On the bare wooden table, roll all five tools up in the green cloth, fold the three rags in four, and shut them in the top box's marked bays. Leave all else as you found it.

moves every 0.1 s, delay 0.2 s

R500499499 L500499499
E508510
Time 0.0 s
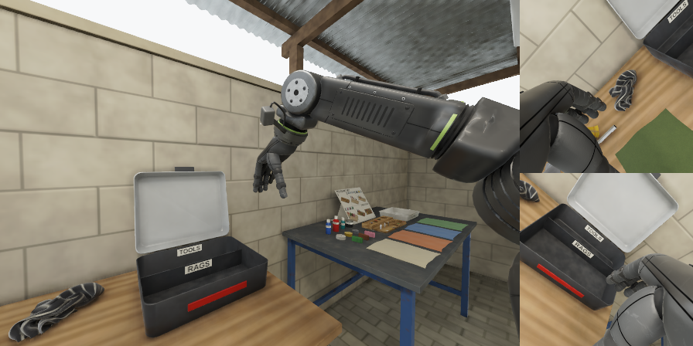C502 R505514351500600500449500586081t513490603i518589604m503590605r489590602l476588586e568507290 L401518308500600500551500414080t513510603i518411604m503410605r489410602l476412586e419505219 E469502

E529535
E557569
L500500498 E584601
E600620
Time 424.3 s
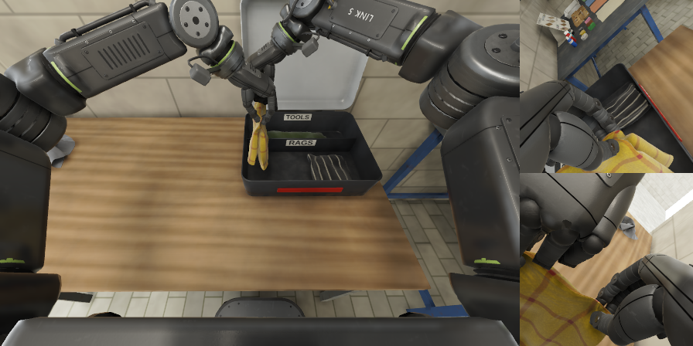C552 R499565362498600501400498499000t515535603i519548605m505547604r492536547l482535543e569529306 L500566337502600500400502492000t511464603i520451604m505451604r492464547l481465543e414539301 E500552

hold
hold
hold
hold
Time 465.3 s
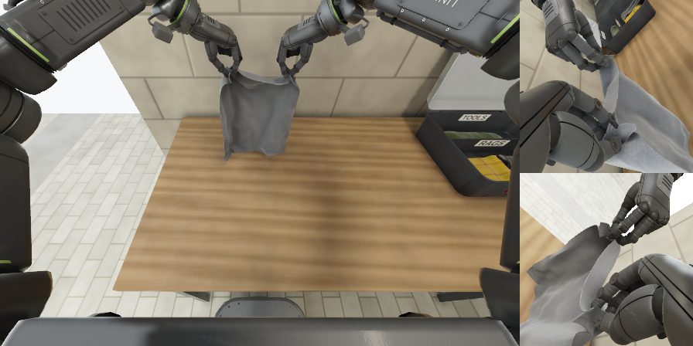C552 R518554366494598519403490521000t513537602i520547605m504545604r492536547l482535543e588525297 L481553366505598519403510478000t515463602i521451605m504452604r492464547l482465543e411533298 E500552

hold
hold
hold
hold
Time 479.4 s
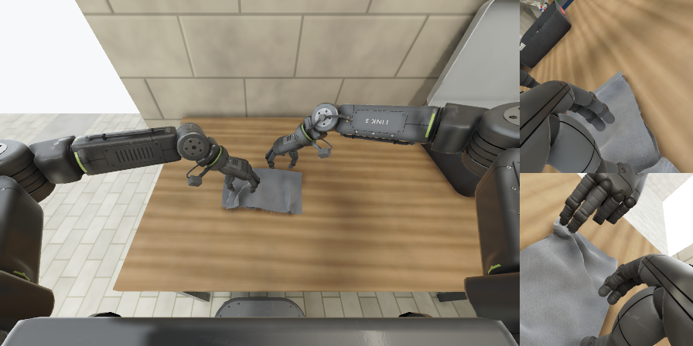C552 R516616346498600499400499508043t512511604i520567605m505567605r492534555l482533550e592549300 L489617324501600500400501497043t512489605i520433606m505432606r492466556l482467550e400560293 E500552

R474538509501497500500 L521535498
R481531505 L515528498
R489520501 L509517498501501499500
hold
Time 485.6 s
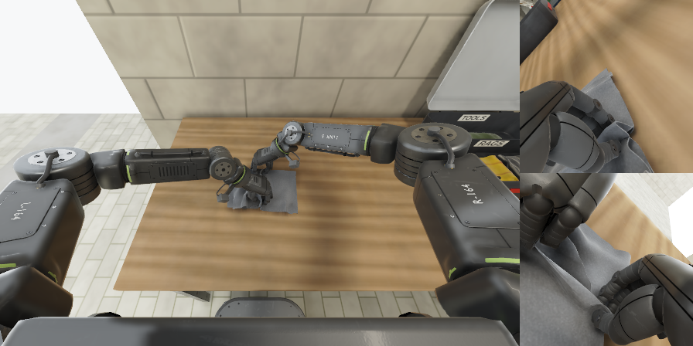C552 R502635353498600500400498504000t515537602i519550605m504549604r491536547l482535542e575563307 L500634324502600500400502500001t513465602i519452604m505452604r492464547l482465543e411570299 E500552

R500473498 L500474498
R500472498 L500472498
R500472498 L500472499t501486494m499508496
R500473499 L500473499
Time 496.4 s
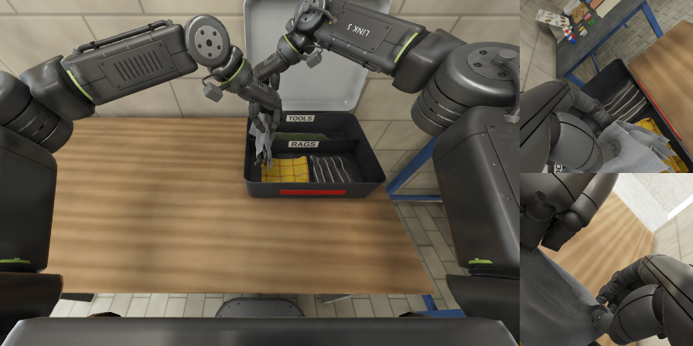C552 R503572365498600500400498497000t515537602i519550605m504548604r491536547l482535542e569534307 L503572336502600500400502492001t513465602i520452604m505452604r492464547l482465543e415540302 E500552

hold
hold
hold
hold
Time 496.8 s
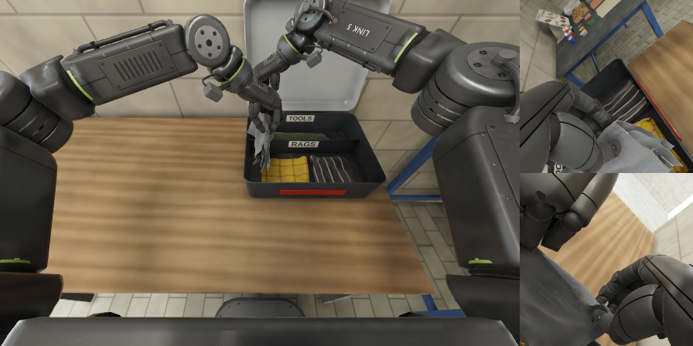C552 R503572365498600500400498497000t515537602i519550605m504548604r491536547l482535542e569534307 L503572336502600500400502492001t513465602i520452604m505452604r492464547l482465543e415540302 E500552

hold
hold
hold
hold
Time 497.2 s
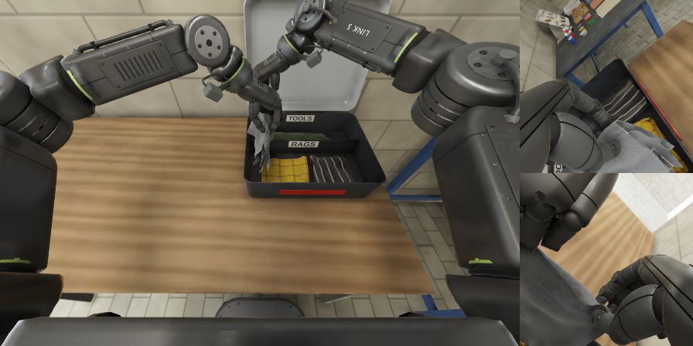C552 R503572365498600500400498497000t515537602i519550605m504548604r491536547l482535542e569534307 L503572336502600500400502492001t513465602i520452604m505452604r492464547l482465543e415540302 E500552

hold
hold
hold
hold
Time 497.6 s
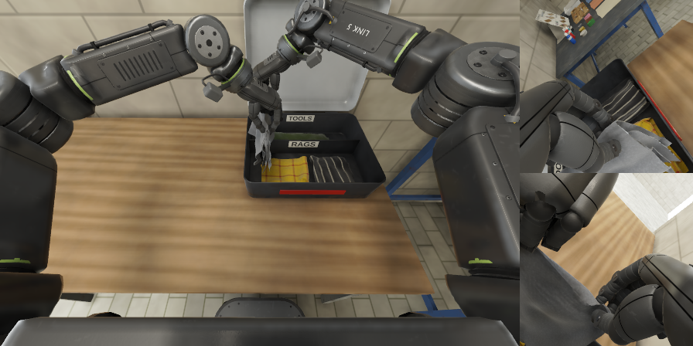C552 R503572365498600500400498497000t515537602i519550605m504548604r491536547l482535542e569534307 L503572336502600500400502492001t513465602i520452604m505452604r492464547l482465543e415540302 E500552

hold
hold
hold
hold
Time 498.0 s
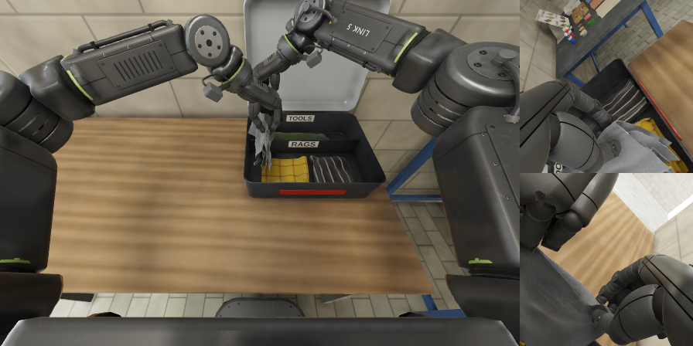C552 R503572365498600500400498497000t515537602i519550605m504548604r491536547l482535542e569534307 L503572336502600500400502492001t513465602i520452604m505452604r492464547l482465543e415540302 E500552

hold
hold
hold
hold
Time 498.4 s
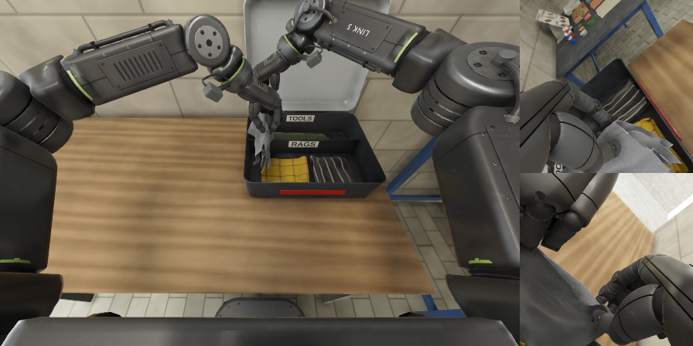C552 R503572365498600500400498497000t515537602i519550605m504548604r491536547l482535542e569534307 L503572336502600500400502492001t513465602i520452604m505452604r492464547l482465543e415540302 E500552

hold
hold
hold
R499504499 L499504499
R497511500 L497510500
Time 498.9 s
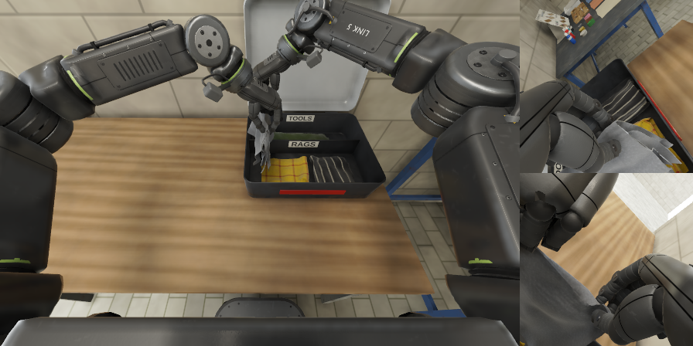C552 R503572365498600500400498497000t515537602i519550605m504548604r491536547l482535542e569534307 L503572336502600500400502492001t513465602i520452604m505452604r492464547l482465543e415540302 E500552

R496519501 L495519501
R495526502 L494526502
R495530502500501499500 L495530502501501500500
R496532502 L496532502
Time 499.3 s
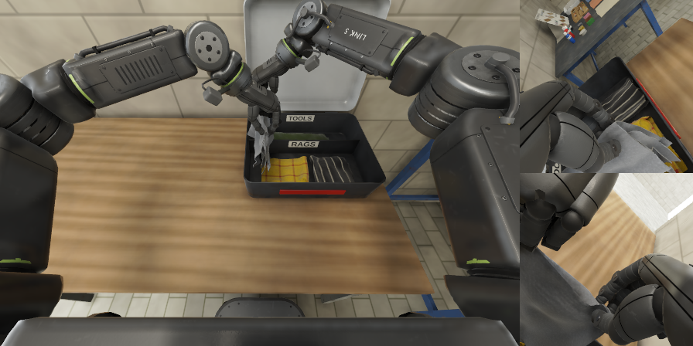C552 R502575365498600500400498497000t515537602i519550605m504548604r491536547l482535542e568535307 L502575337502600500400502492001t513465602i520452604m505452604r492464547l482465543e414542302 E500552

R498534500 L499534500
R501535499500500500500 L500535499e500517501
R503533498 L503532499e501514501
R507528499 L506528499e505511502
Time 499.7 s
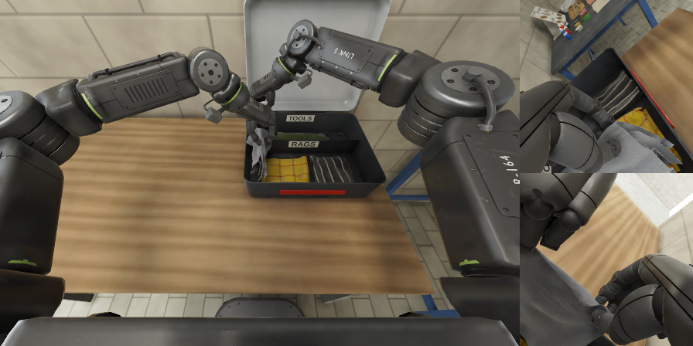C552 R501585366499600500400499498000t515537602i519550605m504548604r491536547l482535542e567540308 L501585338502600500400502493001t513465602i520452604m505452604r492464547l482465543e413547301 E500552

R515522498 L515522498
R524516498 L524517498
R531513498 L531513498
R534511498 L534511499
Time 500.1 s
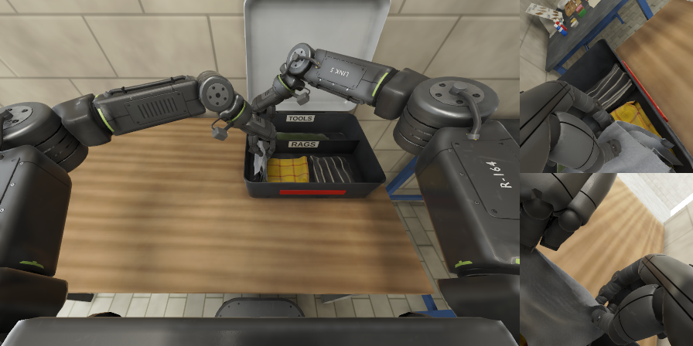C552 R503595366499600500400499498000t515537602i519550605m504548604r491536547l482535542e569545309 L503595338502600500400502493001t513465602i520452604m505452604r492464547l482465543e414551302 E500552

R534511499 L534511499
R533511499 L533512499
R531513499 L531513498
R530514498 L530514498e528506507
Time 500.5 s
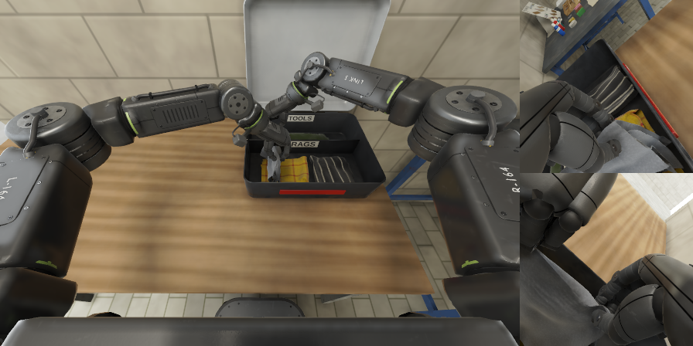C552 R513599366498600500400498498000t515537602i519550605m504548604r491536547l482535542e576547307 L513599338501600500400501493001t513465602i520452604m505452604r492464547l482465543e422553306 E500552

R528516498 L529516498e528508506
R528518498 L527518498e527508505
R526521498 L526521499e527511504
R525523499 L524522499
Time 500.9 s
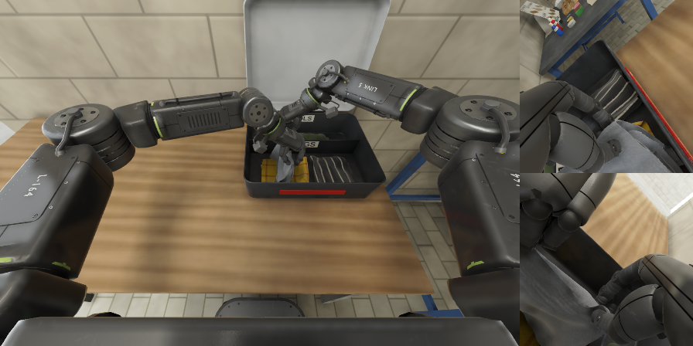C552 R523604366498600500400498498000t515537602i519550605m504548604r491536547l482535542e582550305 L523604338501600500400501493001t513465602i520452604m505452604r492464547l482465543e431555308 E500552

R522524499 L522523499
R521525499 L520525498
R519526499 L519526498
R517526498 L518526498
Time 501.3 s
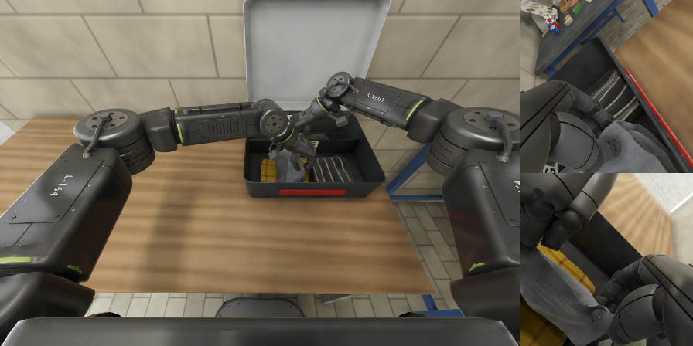C552 R531611366498600500400498498000t515537602i519550605m504548604r491536547l482535542e585554303 L531611338501600500400501493001t513465602i520452604m505452604r492464547l482465543e439559309 E500552

R514523498 L514523499
R510518498 L510518499
R505511499 L505511499
R502505499
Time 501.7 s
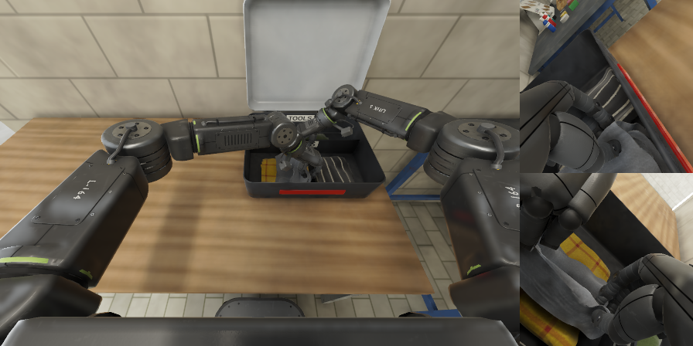C552 R537619366498600500400498498000t515537602i519550605m504548604r491536547l482535542e586558302 L537619338501600500400501493001t513465602i520452604m505452604r492464547l482465543e446564309 E500552

hold
hold
hold
R500499498t500511496m500493497 L500500498t501489496i499507498m500506498
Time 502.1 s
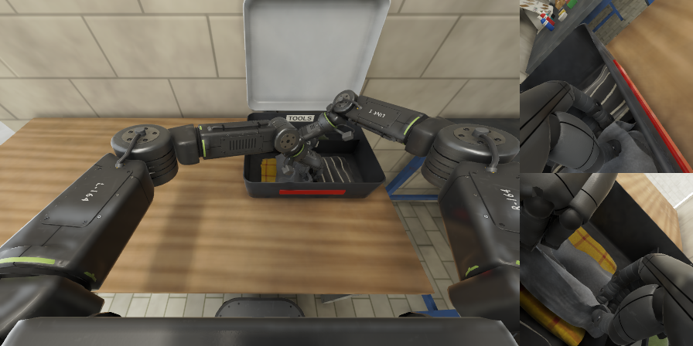C552 R538622366498600500400498498000t515537602i519550605m504548604r491536547l482535542e586560302 L538622338502600500400502493001t513465602i520452604m505452604r492464547l482465543e448566309 E500552

R501499499t500510496i499493498m500494497 L501500499t501490497i499506498
R502499499t499505498i499495499m501496498r500500501l500500501 L502500499t500494498i499504499m500503499r500501501l500500501
R502499499t498496501i500499500m501501500r500498505l501499503 L502499499t500502501i500499500m500499500r500501504l500501503
R502499498t498487502i501504500m501506501r500498507l501498506 L502499499t499510501i500493500m501493500r500502507l500501504
R502499498t498489502i501503500m500504501l500499504 L502499499t499508501i501496500m501496500
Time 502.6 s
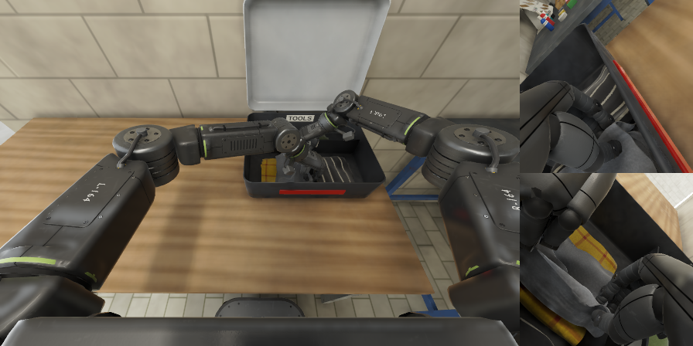C552 R539622367499600500400499498000t515537602i519550605m505548604r492536547l482535543e586560302 L539622338502600500400502493001t513466603i519452605m505452605r492465548l482465544e448566309 E500552

R503499498t499487502i500508501m500509501r500500504 L502500499t499512501i500492501m501492501r500501504
R503499499t500495500i500502500m500503500l500500501 L503500498t500504501i500497501m500497501l501501503
R503499499t500493500i500506500m500507500l500500501 L503500498t500508500i500493500m500493500
R502499499t500499500i500501500m500501500l500500501 Lt500501500i500499500m500498500
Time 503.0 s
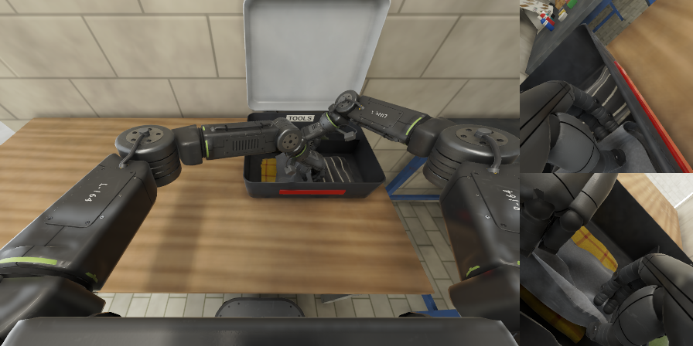C552 R540622366499600500400499498020t513523605i520556605m505556605r492534554l482534548e587560302 L540623338502600500400502493019t512476604i520445605m506445605r492466555l482466547e449566309 E500552

R502499498t500494500i500507500m500506500l500500501 L502499499t500506500i500494500m500494500l500500501
R502499498t500494500i500506500m500506500 L502499499t500506500i500494500m500494500
hold
hold
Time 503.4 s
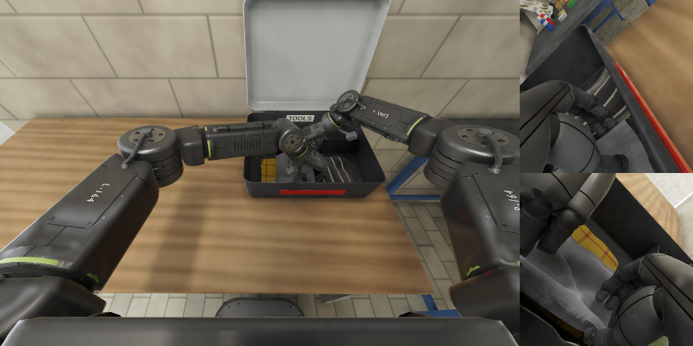C552 R541622367498600500400498498030t513519604i520561605m506561605r492534555l482533549e587560302 L541623338502600500400502493029t512481605i520440606m506440606r492467555l482467550e450566308 E500552

Ri500501500
hold
hold
hold
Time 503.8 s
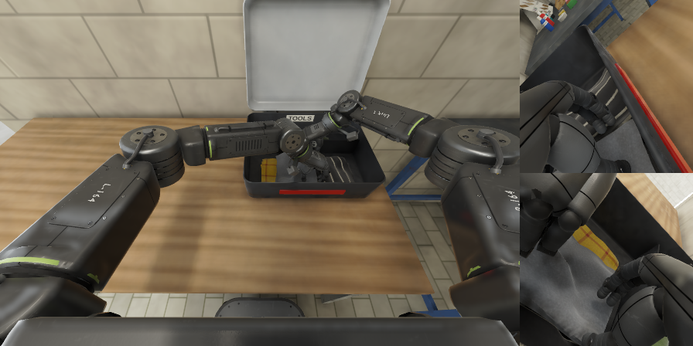C552 R542622366499600500400499498038t513514604i520564605m506565605r492534555l482533549e588560302 L542623338502600500400502493037t512486604i520436605m506436605r492467555l482467550e451566308 E500552

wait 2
R500490498500501500500t500499500i500501500 L501490499t501501500i500499500m500499500
R502479498500503500500m500501500 L503478499500499499500e504487503
R506464497500505500500 L503464499500498499500t500501500e499479503
R509454495500507500500t500499500 L498454499500496499500t500501500e494473504
R512449492500509501500 L486449498500492499500e481467504
R513448491500511501500 L472448497500488499500e466465502
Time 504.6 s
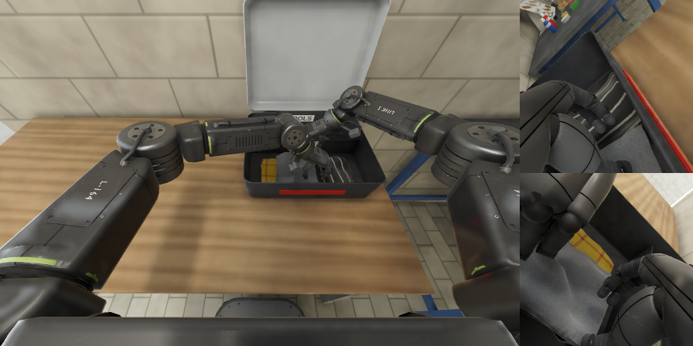C552 R542618366499600500400499501039t513514604i520565605m506565605r492534555l482533549e590557300 L543618338502600500400502492039t513486604i520435605m506435605r492467555l482467550e451563309 E500552

R514454490500511502500 L459454496500485499500
R514460489500511502500 L452461495500485499500
R515470489500510501500 L449470495500486498500
R515477489500509501500 L448477495499487498500
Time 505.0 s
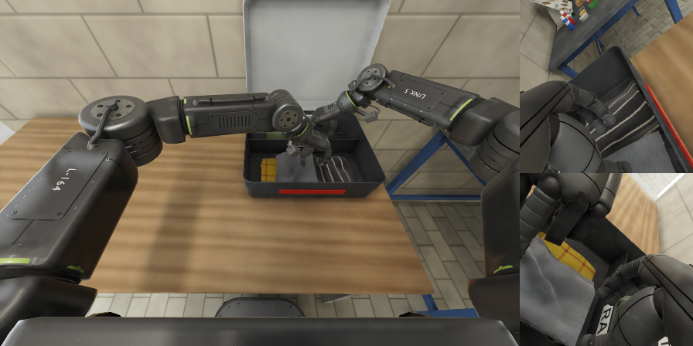C552 R547601364498600500401497511040t512513604i520565605m506566605r492534555l482533549e598549296 L536601338503600501402503481039t513487604i520435605m506435605r492467555l482467550e441551310 E500552

R515482490500509501500 L448482494499489499500e449487485
R515484490500509501500 L446485493499490499500e450488482
R515486490500509501500 L444487492500491499500
R515487490500508501500 L442488491500491499500
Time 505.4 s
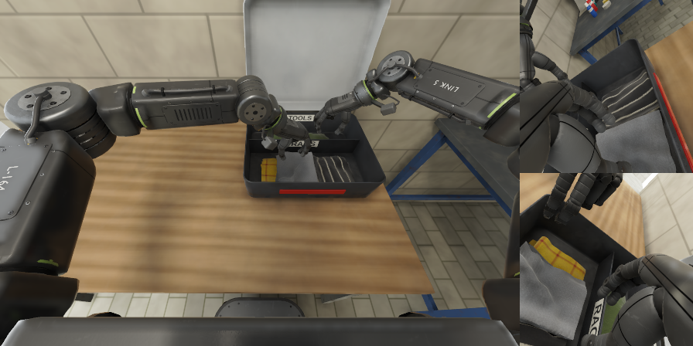C552 R552593361496600501403496522040t512513604i520565605m506566605r492534555l482533549e605545290 L520593337505600502406505466039t513487604i520435605m506435605r492467555l482467550e425546306 E500552

R514489490500508501500 L440490491500491500500
R514490491501507501500 L438492490500492500500
R514492490501507501500 L435494490500493500500
R514494490500507501500 L435496489500495500500e452503459
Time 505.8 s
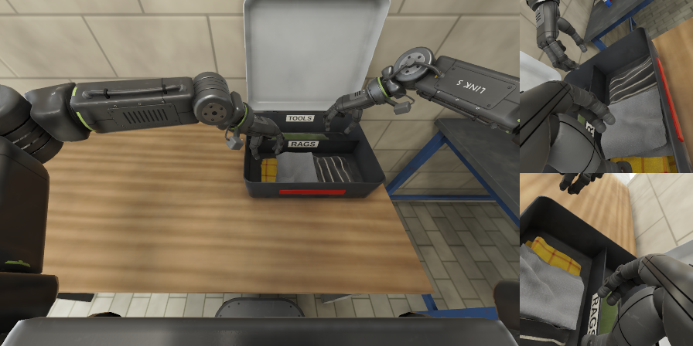C552 R557589359495600502405495531040t512513604i520565605m506566605r492534555l482533549e610543285 L502589334506600503410507457039t513487604i520435605m506435605r492467555l482467550e408543299 E500552

R512496492500506501500 L443497490500496500500e459502461
R509497494 L455499492
R506499496 L472500495
R503500498500501500500 L486500497
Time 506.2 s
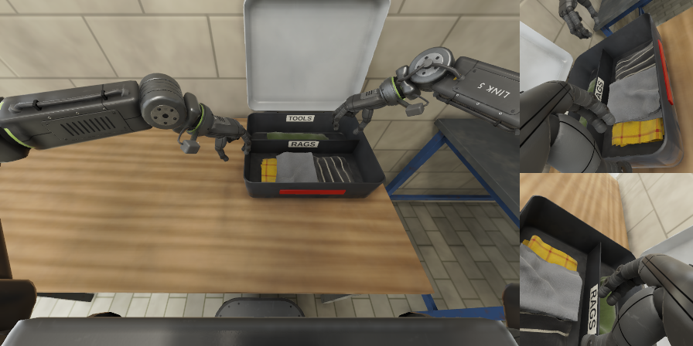C552 R562587356494600503408494539040t512513604i520565605m506566605r492534555l482533549e614543280 L482587331506600504413507451039t513487604i520435605m506435605r492467555l482467550e392544286 E500552

hold
hold
hold
hold
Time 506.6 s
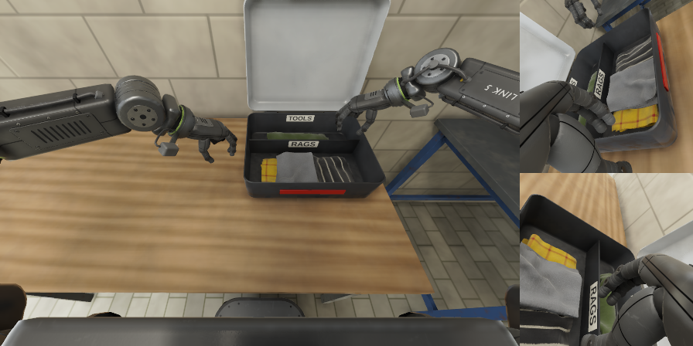C552 R563587356494600503409493540040t512513604i520565605m506566605r492534555l482533549e615543278 L476587330506600503414507450039t513487604i520435605m506435605r492467555l482467550e388545281 E500552

hold
hold
L500500500
hold
hold
L500499499
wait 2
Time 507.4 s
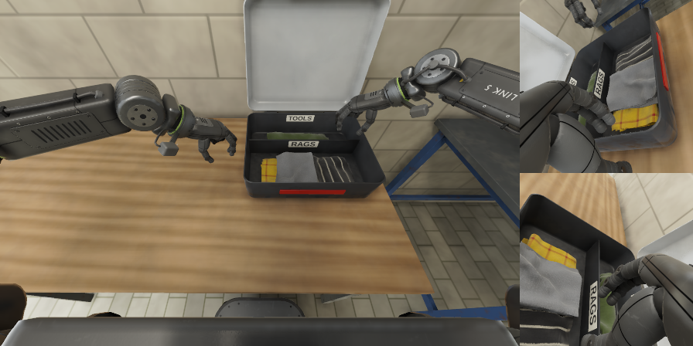C552 R563587355494600503409493541040t512513604i520565605m506566605r492534555l482533549e615543278 L476587330506600503414507450039t513487604i520435605m506435605r492467555l482467550e388545281 E500552

E496492
E484468
E470438
E459415
E458412
E468433
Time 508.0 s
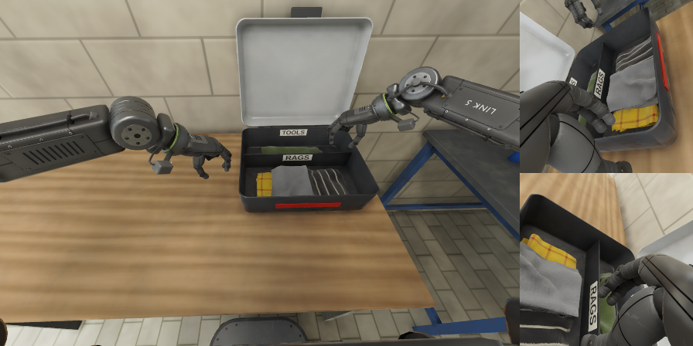C546 R556589357494600502407493536040t512513604i520565605m506566605r492534555l482533549e613545283 L470589328506600504416507446039t513487604i520435605m506435605r492467555l482467550e385547274 E497546

hold
hold
hold
hold
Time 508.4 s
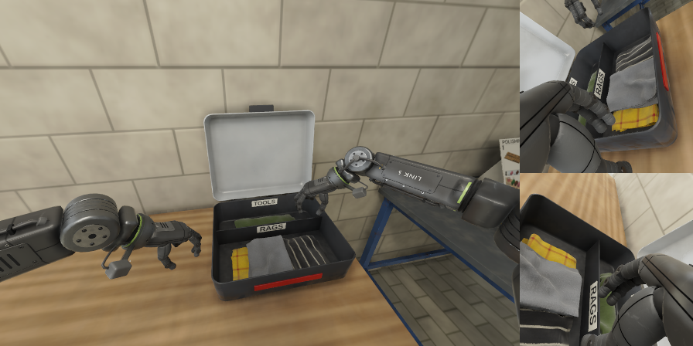C528 R537596362493600502403493522040t512513604i520565605m506566605r492534555l482533549e603552296 L456597320505600504425507434039t513487604i520435605m506435605r492467555l482467550e380554254 E489528

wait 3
R500498498e498496502 L500498499
R500494498e499491500 L500494499
R500488498e498487501 L500489499e500490501
R500482499e498483501 L500483499e500484501
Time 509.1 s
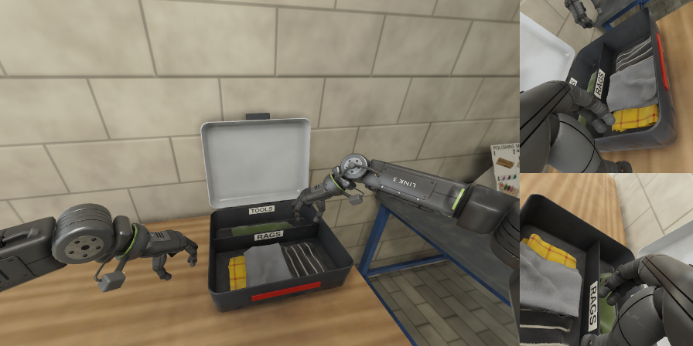C527 R536597362493600501402493521040t512513604i520565605m506566605r492534555l482533549e603553297 L455597319505600504426507433039t513487604i520435605m506435605r492467555l482467550e380554253 E488527

R500476499e498479502 L500476498e500479501
R500470499e498474502 L500471498e500474501
R500466499e498471501 L500467498e500471501
R500469499e499472501 L500469499e500472501
